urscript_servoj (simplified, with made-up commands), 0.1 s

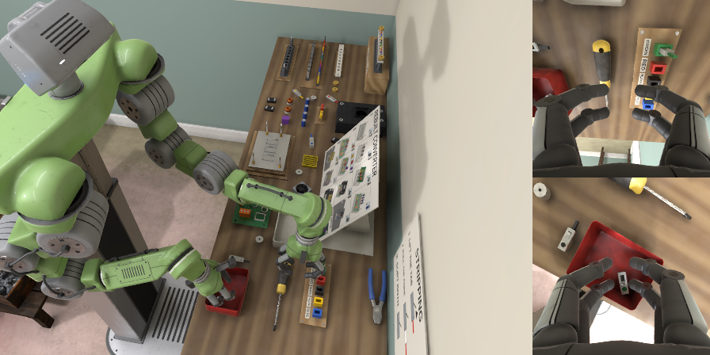R joints -11 -62 64 110 44 -114 110, 341 -118 905, 30 17 -94, 50 -87 0, 22, tips 19 -19 146, 18 19 146, -18 19 146, -18 -19 146. L joints -23 14 62 31 59 -134 -105, 542 -41 939, -5 -15 -99, 100 -1 -5, 32, tips 18 24 131, 18 -23 131, -18 -24 131, -18 24 130. Torso joints 718. Base. Camera 540 -563 1990, -11 62 -78, 98 18 0
right: servoj([-0.1947, -1.0906, 1.1210, 1.9278, 0.7665, -1.9866, 1.9259])
right: rq_move(210)
right: set_thumb([0.019, -0.019, 0.146])
right: set_index([0.018, 0.019, 0.146])
right: set_middle([-0.018, 0.019, 0.146])
right: set_ring([-0.018, -0.019, 0.146])
left: servoj([-0.4015, 0.2369, 1.0883, 0.5359, 1.0272, -2.3371, -1.8314])
left: rq_move(191)
left: set_thumb([0.018, 0.024, 0.131])
left: set_index([0.018, -0.023, 0.131])
left: set_middle([-0.018, -0.024, 0.131])
left: set_ring([-0.018, 0.024, 0.130])
set_torso([0.718])
set_base([0.000, 0.000, 0.0000])

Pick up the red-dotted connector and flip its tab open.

right: servoj([-0.2076, -1.0923, 1.1459, 1.9362, 0.7821, -2.0392, 1.9291])
right: rq_move(208)
right: set_thumb([0.019, -0.020, 0.147])
right: set_index([0.018, 0.020, 0.147])
right: set_middle([-0.018, 0.020, 0.147])
right: set_ring([-0.018, -0.020, 0.146])
left: servoj([-0.3948, 0.2272, 1.1019, 0.5379, 1.0365, -2.3397, -1.8251])
left: set_index([0.018, -0.024, 0.131])
left: set_ring([-0.018, 0.023, 0.130])
set_torso([0.716])
set_base([0.000, 0.000, 0.0001])
